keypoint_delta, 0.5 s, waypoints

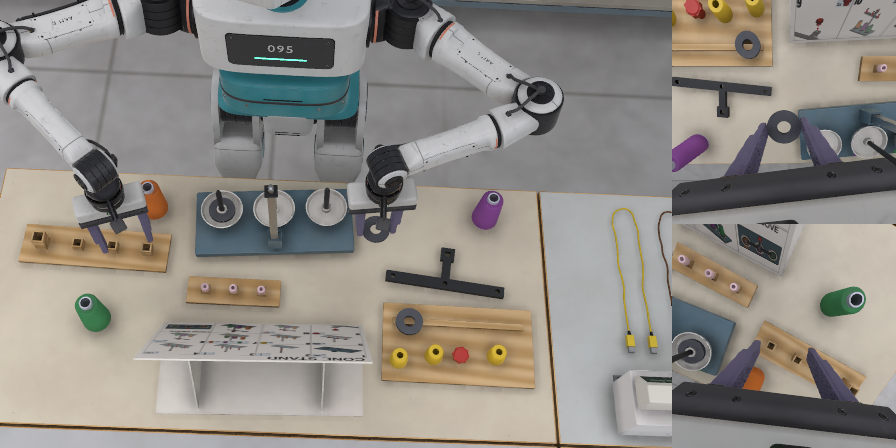R -371 1549 667, 2 100 -8, -95 0 -30, 80. L 140 1527 694, 1 100 -1, -99 1 -10, 57. Base. Camera 1677, 3 91 42, 100 -4 0

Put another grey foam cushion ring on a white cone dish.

R500500500 L419468575504500503495500502 B500500500
